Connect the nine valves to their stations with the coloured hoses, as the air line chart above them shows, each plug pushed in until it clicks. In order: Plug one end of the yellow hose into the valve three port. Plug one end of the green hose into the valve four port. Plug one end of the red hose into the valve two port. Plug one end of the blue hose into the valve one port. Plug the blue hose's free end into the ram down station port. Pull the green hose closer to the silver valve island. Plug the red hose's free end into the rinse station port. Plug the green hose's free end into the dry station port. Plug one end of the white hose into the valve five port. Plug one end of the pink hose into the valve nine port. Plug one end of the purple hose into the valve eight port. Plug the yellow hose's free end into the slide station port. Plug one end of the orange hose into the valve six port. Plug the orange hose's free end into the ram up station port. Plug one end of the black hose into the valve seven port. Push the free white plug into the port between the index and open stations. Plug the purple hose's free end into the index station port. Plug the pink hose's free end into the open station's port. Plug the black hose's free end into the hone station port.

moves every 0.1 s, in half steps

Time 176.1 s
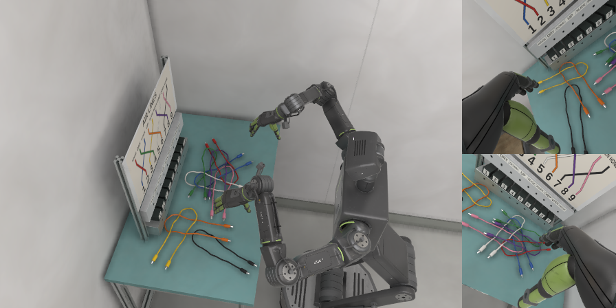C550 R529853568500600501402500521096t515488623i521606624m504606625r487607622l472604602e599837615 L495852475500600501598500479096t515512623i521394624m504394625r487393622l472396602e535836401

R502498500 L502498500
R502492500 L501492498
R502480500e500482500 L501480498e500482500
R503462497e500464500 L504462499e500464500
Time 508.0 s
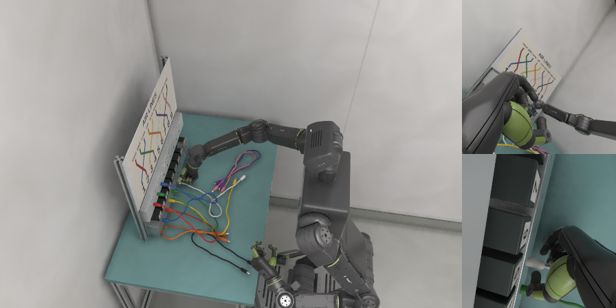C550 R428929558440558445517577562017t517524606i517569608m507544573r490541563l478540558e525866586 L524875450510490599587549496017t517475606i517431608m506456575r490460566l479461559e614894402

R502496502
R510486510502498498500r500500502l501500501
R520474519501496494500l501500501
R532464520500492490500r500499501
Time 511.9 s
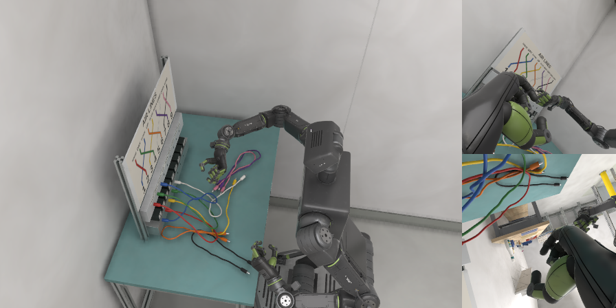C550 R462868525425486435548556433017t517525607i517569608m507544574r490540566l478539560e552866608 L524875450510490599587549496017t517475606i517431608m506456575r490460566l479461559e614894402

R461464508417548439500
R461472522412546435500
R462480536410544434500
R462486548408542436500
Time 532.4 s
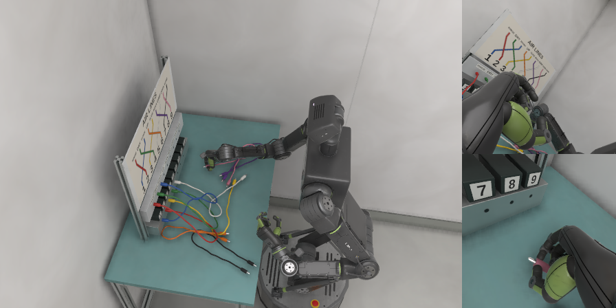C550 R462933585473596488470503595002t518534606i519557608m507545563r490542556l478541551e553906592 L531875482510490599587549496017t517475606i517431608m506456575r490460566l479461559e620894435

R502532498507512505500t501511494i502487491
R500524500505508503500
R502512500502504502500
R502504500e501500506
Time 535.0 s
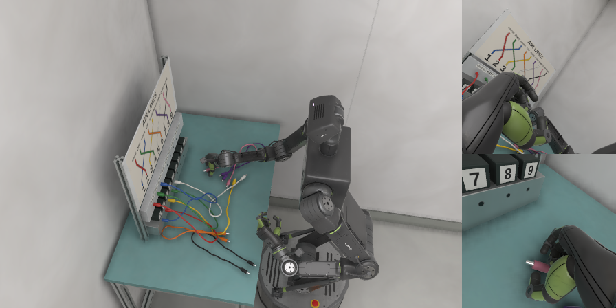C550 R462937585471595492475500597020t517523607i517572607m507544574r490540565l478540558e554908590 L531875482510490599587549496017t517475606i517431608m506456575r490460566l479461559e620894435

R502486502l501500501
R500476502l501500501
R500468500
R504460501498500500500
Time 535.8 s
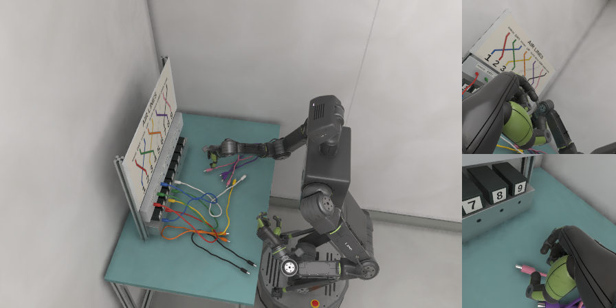C550 R467922586472595484475508596020t517523607i517572607m507544574r490540566l479540559e552906592 L531875482510490599587549496017t517475606i517431608m506456575r490460566l479461559e620894435

R524470508487500496500
R522474506489500496500e501494514
R515480505491500498500e500492520
R509488504493500497500e499494516
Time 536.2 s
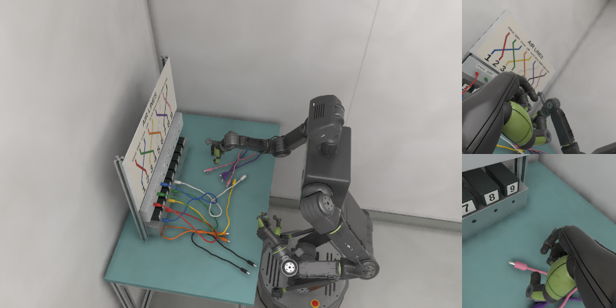C550 R471917587474594477475516596020t517523607i517572607m507544574r490540566l479540559e553906595 L531875482510490599587549496017t517475606i517431608m506456575r490460566l479461559e620894435

hold
hold
R502498500
hold
hold
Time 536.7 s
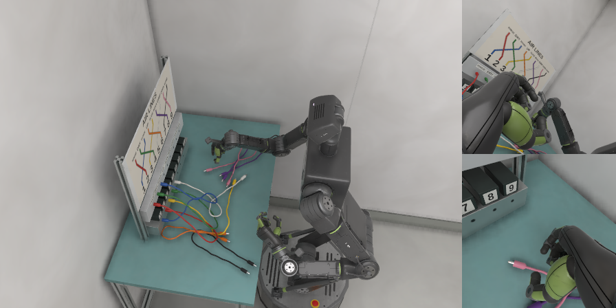C550 R471917587475594476476517595020t517523607i517572607m507544574r490540566l479540559e553905596 L531875482510490599587549496017t517475606i517431608m506456575r490460566l479461559e620894435

R496510499503498504500t500502499i500498499
R493520497503496507500t500509498i501492498m500500498r500500498l500500498
R491530498506496511500t500504499i500497499m499500500r500501500l500499500
R487536498509496515500t500509497i501492497m500500498r500501498l500500498
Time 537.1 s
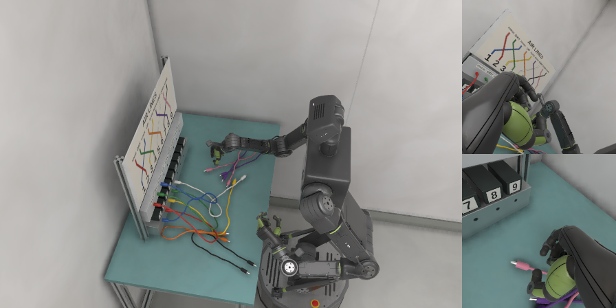C550 R470920586472593478473515595013t517527605i517567606m507544573r490540565l479540559e556907596 L531875482510490599587549496017t517475606i517431608m506456575r490460566l479461559e620894435

R487540498509494515500t500496501i500503501m500500502r500500501l500500501
R485542499507492515500i499503502
R485542499507494515500t500494502m500500502
R489542498507494515500
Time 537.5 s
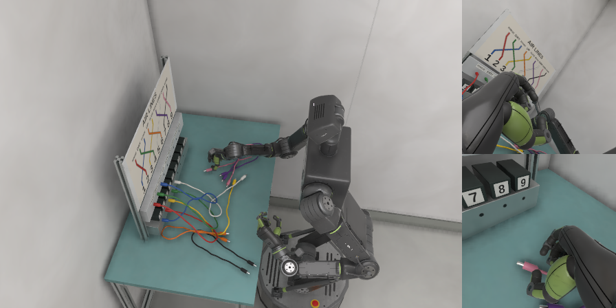C550 R466930586462591482467504594016t517525606i517569607m506544574r490540566l478539559e562910596 L531875482510490599587549496017t517475606i517431608m506456575r490460566l479461559e620894435

R491538498506496511500
R496534499503498506500e511504504
R498524498
R500518500
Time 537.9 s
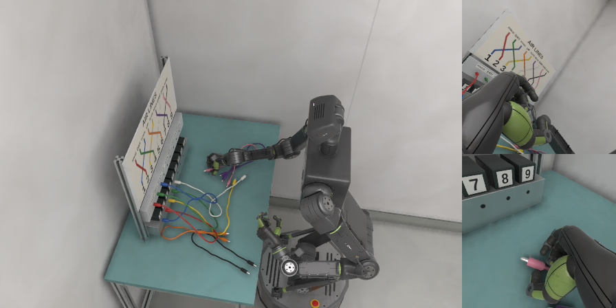C550 R465938585457589484464500593017t517525606i517569608m506544574r490540566l478539559e565911597 L531875482510490599587549496017t517475606i517431608m506456575r490460566l479461559e620894435

R500508502
hold
hold
R500504500
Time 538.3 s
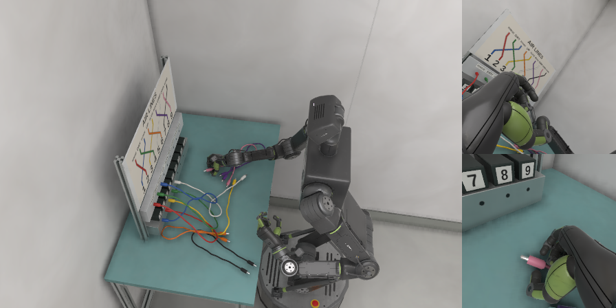C550 R465939586457589484464500593017t517525606i517569608m506544574r490540566l478539559e565911597 L531875482510490599587549496017t517475606i517431608m506456575r490460566l479461559e620894435

R500510500
R500510500
R502512500
hold
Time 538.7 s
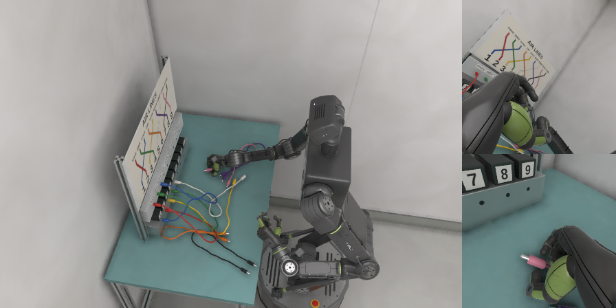C550 R465940586457589484464500593017t517525606i517569607m506544574r490540566l478539559e565911596 L531875482510490599587549496017t517475606i517431608m506456575r490460566l479461559e620894435

hold
Rt499500501i500500501
Rt500504501i500496501
R500506500
R500504500i500496501
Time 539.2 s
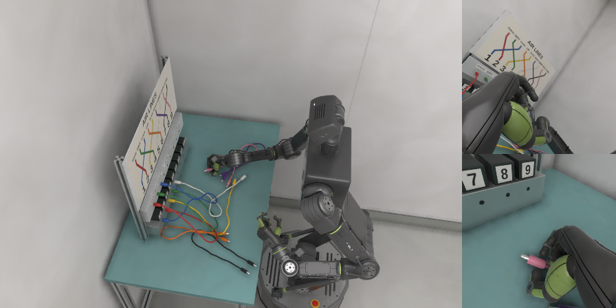C550 R465939585457589484464500593013t518527606i517567607m506544574r490540566l478539559e565911596 L531875482510490599587549496017t517475606i517431608m506456575r490460566l479461559e620894435

R500502502t500503500i501495500
hold
R500502500t499498500i500495500
Ri500496500
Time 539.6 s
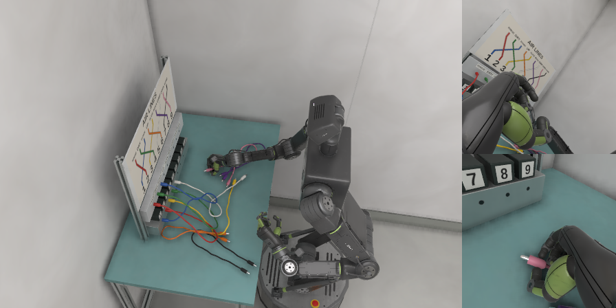C550 R465939586457589484464500593009t518529606i518561607m506544574r490540566l478539559e565911596 L531875482510490599587549496017t517475606i517431608m506456575r490460566l479461559e620894435

Ri500496500
Rt499498500i500495500
hold
Ri501496500
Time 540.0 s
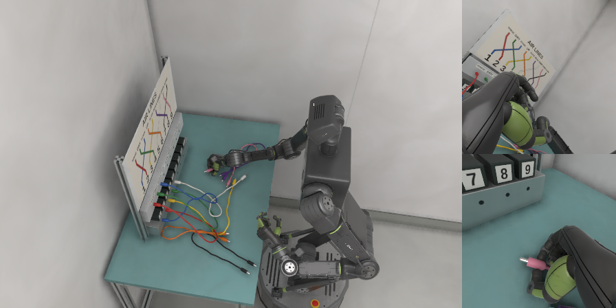C550 R465940586457589484465500593008t517527606i519557608m506544574r490540566l478539559e565911596 L531875482510490599587549496017t517475606i517431608m506456575r490460566l479461559e620894435

Ri501496500
R500498500i501496500
R500490500t500504499i500496498m500500499
R500478500t501516494i502488491m500500497r500500498l501500498
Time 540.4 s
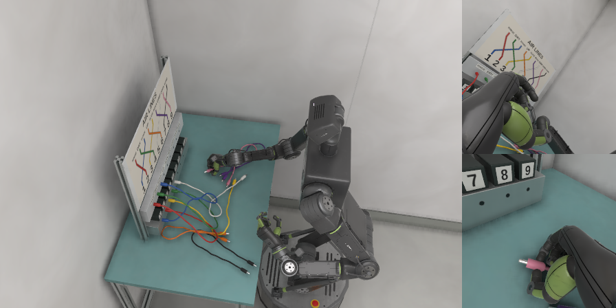C550 R465938585458589484464500593006t517528606i519553608m506544574r490540566l478539559e565911596 L531875482510490599587549496017t517475606i517431608m506456575r490460566l479461559e620894435

R500468500t502521491i503484488r500500497
R500460500t502514494i503487492m500500497l501500497
R500454500t501509495i502489493m500500497r500500497
R500454502i502488492m500500497r500500497l501500498
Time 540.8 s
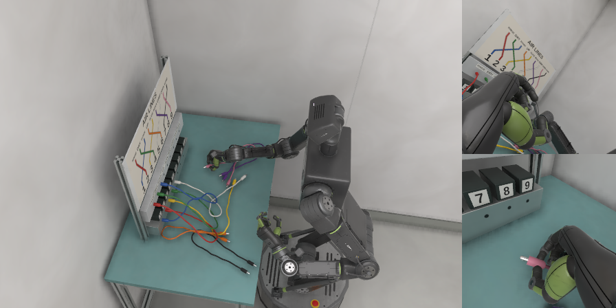C550 R465930585457589484465500594002t518533606i518556609m507544570r490540562l479539556e563910596 L531875482510490599587549496017t517475606i517431608m506456575r490460566l479461559e620894435

R500458502m500500497l500500498e487490509
R500472500i503486491m500500497r500500497l500500498
R500488500
Rm500500497r500501497l500501498
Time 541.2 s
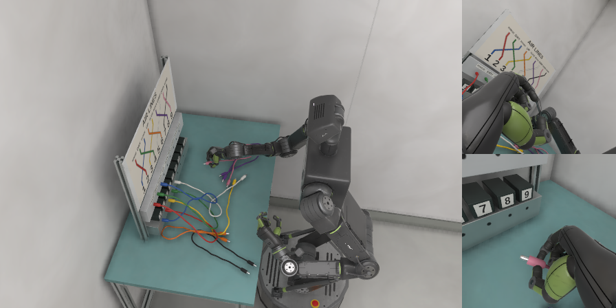C550 R465925585457589484465500594002t518533606i519556609m507544567r490540559l479539554e561909597 L531875482510490599587549496017t517475606i517431608m506456575r490460566l479461559e620894435

hold
Rm500500497l500501498
Rm500501498r499501499
hold
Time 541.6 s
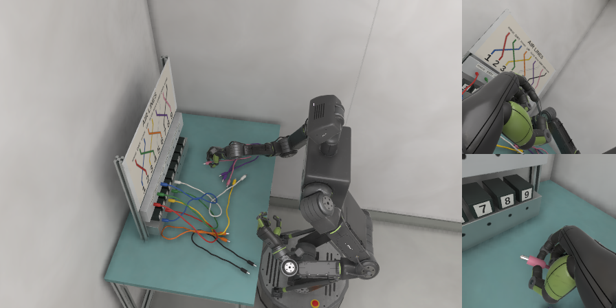C550 R465925585457589484465500594002t518533606i518556609m507545563r490541557l478541552e561909597 L531875482510490599587549496017t517475606i517431608m506456575r490460566l479461559e620894435

hold
Rr500501499l500501499
R503494504498498502500
R507486507493496505500
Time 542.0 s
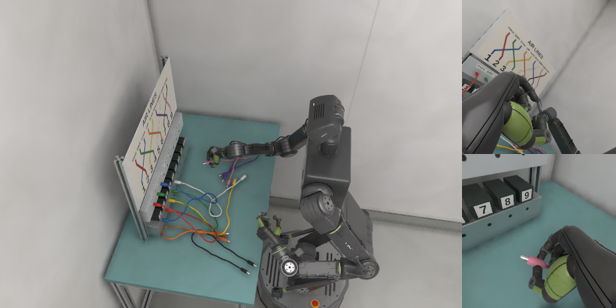C550 R465924586456588482464501593003t518533606i518556609m507545563r490542556l478542551e561909598 L531875482510490599587549496017t517475606i517431608m506456575r490460566l479461559e620894435

R512476512487494509500
R515468515484492513500
R520460521483490516500
R523454522481488518500
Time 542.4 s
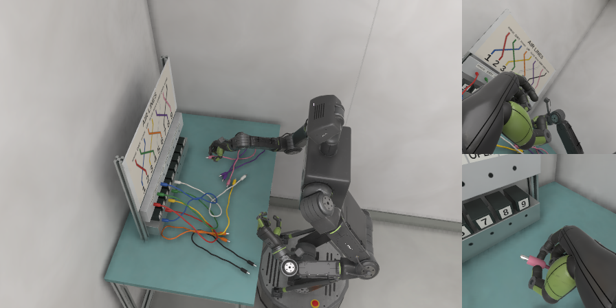C550 R468916589450581469457508590003t518533606i518556609m507545563r490542556l478542551e568909603 L531875482510490599587549496017t517475606i517431608m506456575r490460566l479461559e620894435

R527446525482486522500t499507495i503486490r500501499e549494546
R530440529480486524500
R532432529480486522500
R532428529479486520500
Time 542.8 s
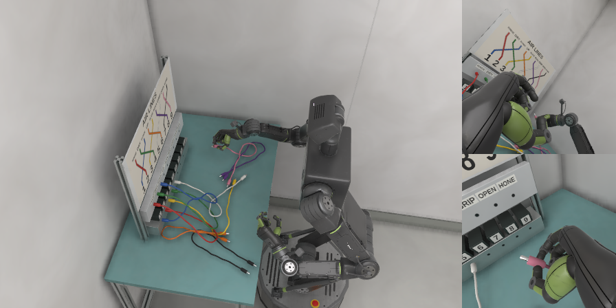C550 R475902594441565452447513584003t518533606i519556608m507545563r490543556l478542551e579908612 L531875483510490599587549496017t517475606i517431608m506456575r490460566l479461559e620894435

R530426531481488520500
R528426531483490519500t500508495i503485490
R526426532485492517500t500507495e533478536
R524424532485492517500i503486490
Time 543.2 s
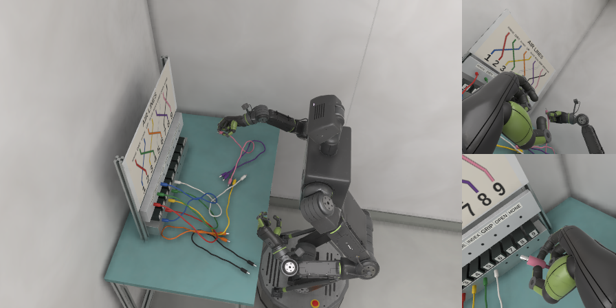C550 R481886601437550441439515578003t517533606i518556608m507545563r490543556l478542551e587904620 L531875483510490599587549496017t517475606i517431608m506456575r490460566l479461559e620894435

R524424532485492517500
R522422532485494515500
R520422533487496515500
R518420531487498517500
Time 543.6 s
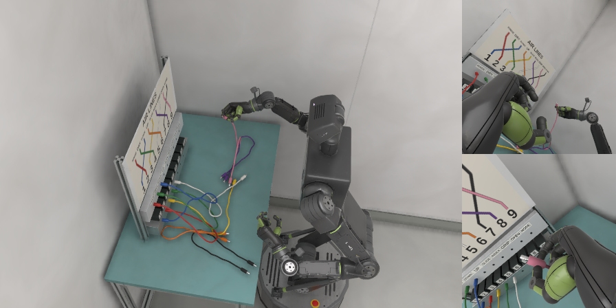C550 R486868608434535434434516574003t517533606i519556608m507545563r490543556l478542551e590899626 L531875483510490599587549496017t517475606i517431608m506456575r490460566l479461559e620894435

R518422531489498516500
R518422531489498516500
R516422530489500516500t499508495i503484490
R513418528489502516500t500511493i504482487
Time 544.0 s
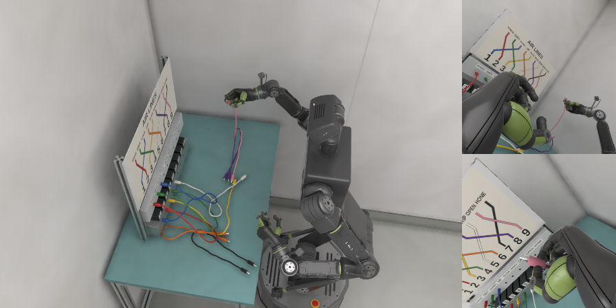C550 R489850615431521431432513572003t517533606i519556608m507545563r490543556l478542551e590896629 L531875483510490599587549496017t517475606i517431608m506456575r490460566l479461559e620894435

R509418527489502518500t500513492i504480486
R505416528489502518500t502516490i505478483
R501416526487500519500t502518488i505477481
R499418525485500519500t503521486i506475479
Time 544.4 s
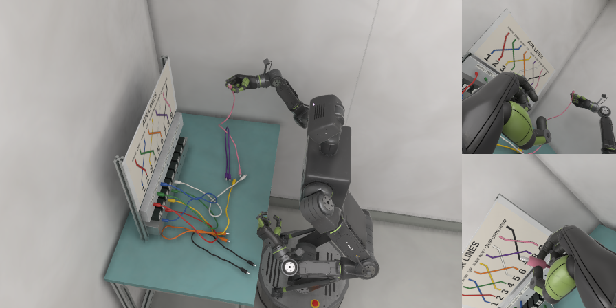C550 R490831621428504430431511572002t516533606i519556608m507545563r490543556l478542551e584892632 L531875483510490599587549496017t517475606i517431608m506456575r490460566l479461559e620894435

R492416524484500521500
R488416521482500522500
R483418519481500520500
R479418518481500518500
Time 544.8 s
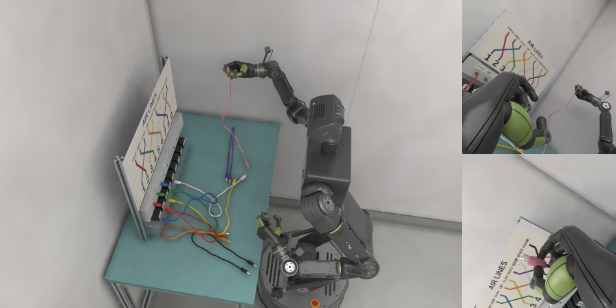C550 R488813626429484431429509570002t516534606i519556608m507545563r490543556l478542551e575887635 L531875483510490599587549496017t517475606i517431608m506456575r490460566l479461559e620894435

R477420517481498518500
R477422517481498518500t502517488i505477481m500500499
R476428515483498516500t503520486i506475479
R478434512484500513500
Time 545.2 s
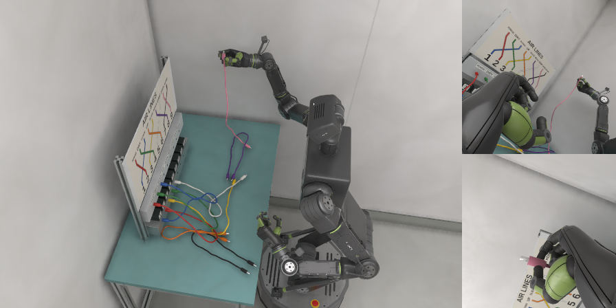C550 R482796630434467433427510568002t516534606i519556608m507545562r490543556l478542551e564880636 L531875483510490599587549496017t517475606i517431608m506456575r490460566l479461559e620894435

R481444510488500510500
R485452507489500508500t503518488i506476481
R487460507491500508500t502514491i505479485r500501499l500501499
R491470504493500505500t501510494i504482488m500501498
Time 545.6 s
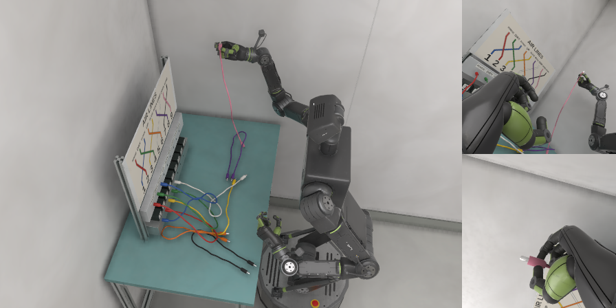C550 R479786632436458436426510567002t517534606i519556608m507545562r490543555l478542550e557875636 L531875483510490599587549496017t517475606i517431608m506456575r490460566l479461559e620894435

R494480501496500503500t500506496i503486491m500501499
hold
Rt500507495m500500501
hold
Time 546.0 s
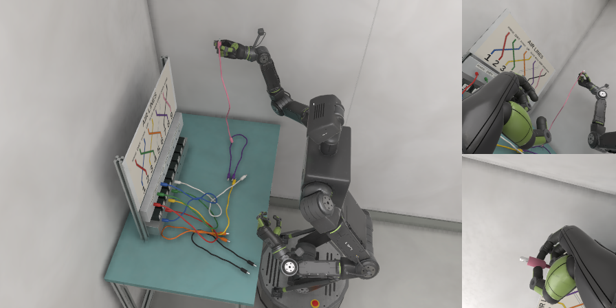C550 R479784632436456436426510567003t516533607i519556608m507546561r490544555l478543550e555873636 L531875483510490599587549496017t517475606i517431608m506456575r490460566l479461559e620894435

hold
R500498498
hold
R499498496t501507495m500499501r500500501l501499501
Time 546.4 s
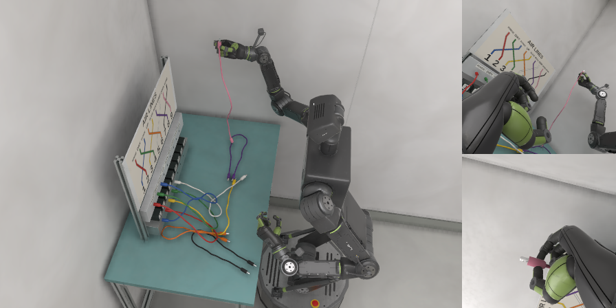C550 R479784632436456436426510567003t516533607i519556608m507546562r490544555l478543550e555873636 L531875483510490599587549496017t517475606i517431608m506456575r490460566l479461559e620894435

hold
hold
hold
hold
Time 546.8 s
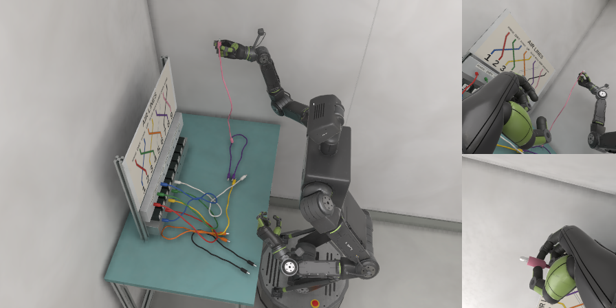C550 R479784632436456436426510567003t517533607i519556608m507545563r490544556l478542551e555873636 L531875483510490599587549496017t517475606i517431608m506456575r490460566l479461559e620894435

hold
hold
hold
hold
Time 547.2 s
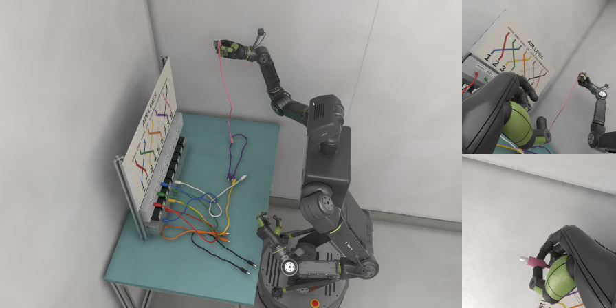C550 R479784632436456436426510567003t517533607i519556608m507545563r490544556l478542551e555873636 L531875483510490599587549496017t517475606i517431608m506456575r490460566l479461559e620894435

R487494505496502501500
R472488513492506501500
R459484520488508502500
R452482525486510501500
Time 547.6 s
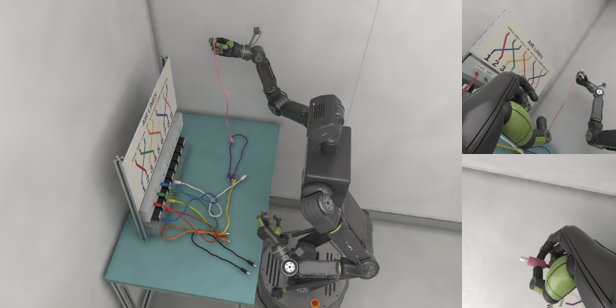C550 R472782636434452442429514569003t517533607i519556608m507545563r490544556l478542551e551872634 L531875483510490599587549496017t517475606i517431608m506456575r490460566l479461559e620894435

R441486534484514499500t501508494i503485490
R432494539483516495500
R426522540485518487500t501511493i504483488
R430552538488518480500t501514491i504481486
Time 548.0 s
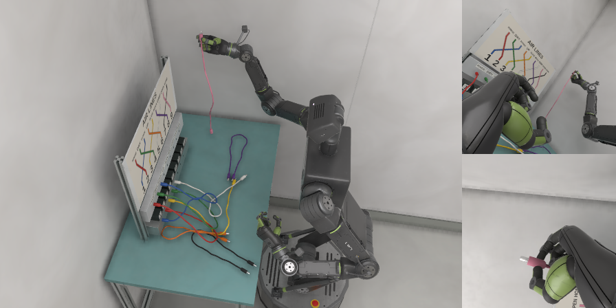C550 R457784645425451456439526575002t517533607i519556608m507545563r490544556l478542551e543867630 L531875483510490599587549496017t517475606i517431608m506456575r490460566l479461559e620894435

R472578526491516475500t502516489i505479483
R523592512495512472500t504522485i506475482
R559592501499508472500t504524483i506473480
R577586489499502474500
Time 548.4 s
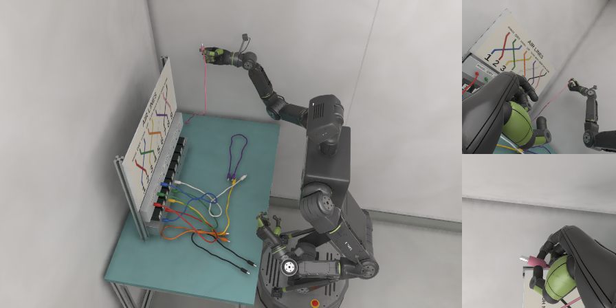C550 R462805648413466464452540578002t517534606i519556608m507545563r490544556l478542551e550875631 L531875483510490599587549496017t517475606i517431608m506456575r490460566l479461559e620894435

R582580480497498474500
R579580475495494472500i507473478
R571584468494492469500e578532514
R564588463492490467500
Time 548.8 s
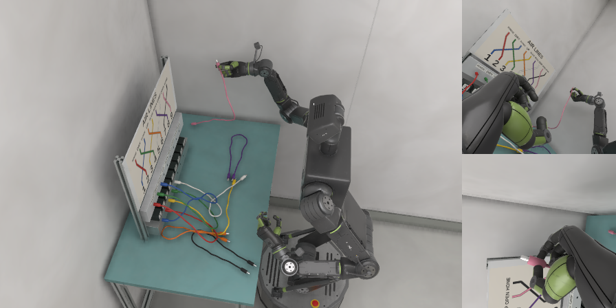C550 R478824643409483462459553574001t517534606i518556609m507545563r490544556l478542551e566885634 L531875483510490599587549496017t517475606i517431608m506456575r490460566l479461559e620894435

R555590459491486465500
R546594455491484461500
R531596449491484461500
R519598448493482461500
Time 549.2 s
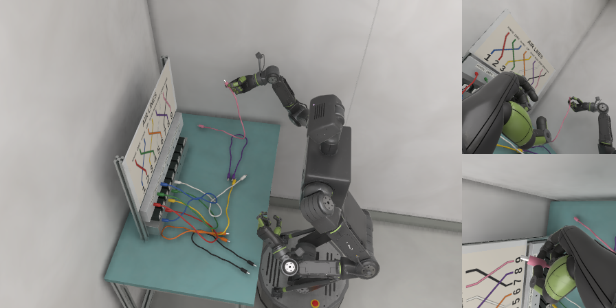C550 R488846633412504454469568566001t517534606i518556609m507545563r490544556l478542551e578890633 L531875483510490599587549496017t517475606i517431608m506456575r490460566l479461559e620894435

R506600446493480461500
R496600448493480461500
R486600450495480460500
R479600453495480462500
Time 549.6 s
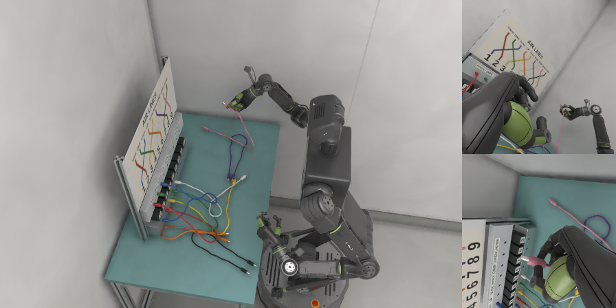C550 R487869622424526441481579558001t517534606i518557609m507545563r490544556l478542551e581892632 L531875483510490599587549496017t517475606i517431608m506456575r490460566l479461559e620894435

R472600459495484464500
R465600464498486468500
R458600469500490469500
R452602472503492471500
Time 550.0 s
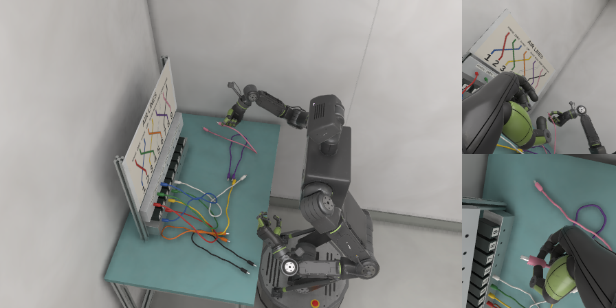C550 R481889615436539434493583556001t517534606i518556609m507545563r490544556l478542551e575893630 L531875483510490599587549496017t517475606i517431608m506456575r490460566l479461559e620894435

R447600478505494475500
R440596483506498478500
R433588488509502482500
R429576491512504488500
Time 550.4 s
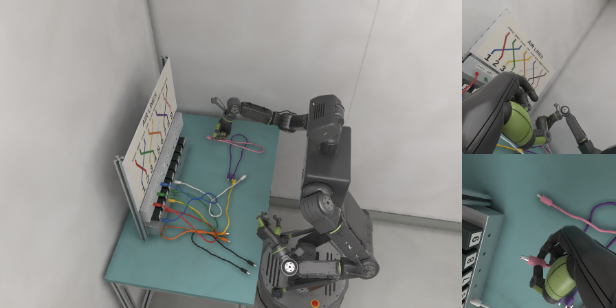C550 R466913611447554435507580560001t517534606i518557609m507545563r490544556l478542551e564894624 L531875483510490599587549496017t517475606i517431608m506456575r490460566l479461559e620894435

R429562491509506494500
R433550492506506499500
R440540493504508501500
R450530495503508504500
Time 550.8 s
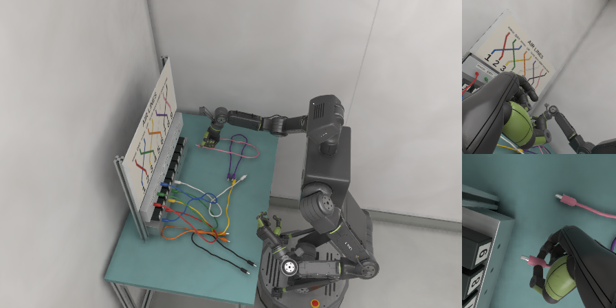C550 R453925609445557439511577563001t517534606i518557609m507545563r490544556l478542551e552893617 L531875483510490599587549496017t517475606i517431608m506456575r490460566l479461559e620894435

R460522495503506504500
R471512497502506502500
R484504499t503521485i506473479
Rt502517489i505476483m500501499r499500499l500501499
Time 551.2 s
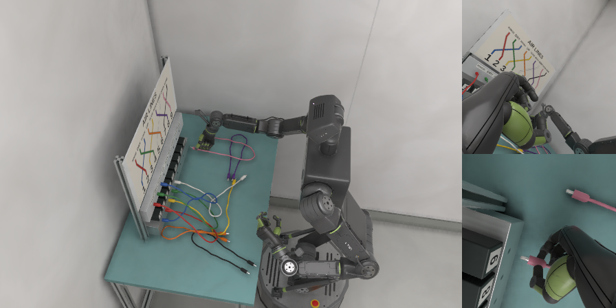C550 R447928609443557441512576563001t517534606i518556609m507545563r490544556l478542551e547892613 L531875483510490599587549496017t517475606i517431608m506456575r490460566l479461559e620894435

Rt502513492i505480487m500501498r499501498
R502498500t501509494i503483490
Rm500500499r500500499
Rm500500501r500499501l500499501
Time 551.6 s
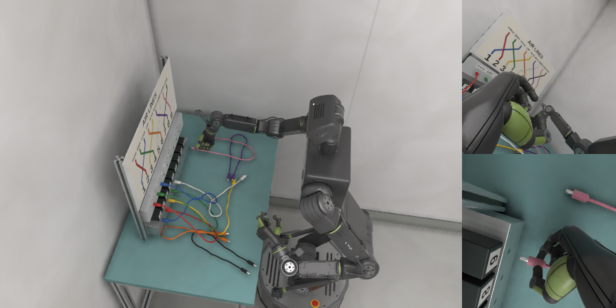C550 R447928609443558441512576564003t517533607i519556609m507546561r490544554l478543550e547892613 L531875483510490599587549496017t517475606i517431608m506456575r490460566l479461559e620894435

R502498500
R502498502
hold
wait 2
R498498498500500498500
